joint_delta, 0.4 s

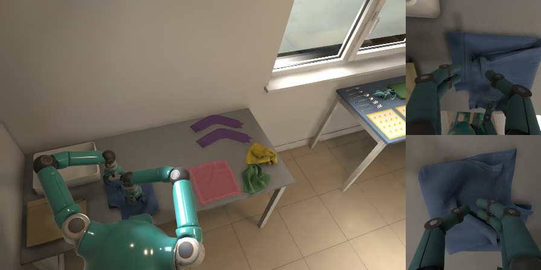R joints 111 8 -102 83 105 -61 -29, 351 135 72, 1 -1 -100, -50 87 -1, 11, tips 0 -15 145, 12 13 146, -12 13 146. L joints 100 73 -106 109 -82 63 -8, 428 277 110, 0 1 -100, 50 -87 -1, 44, tips 0 31 146, 12 -30 147, -12 -30 147. Torso joints 486. Base. Camera -356 -276 1567, 65 6 -76, 17 -98 7

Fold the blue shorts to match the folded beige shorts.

R466494481482476516489503t500498501i500502500m500502500 L499499500500500500500501t500500500i500500500m500499500 B500500500
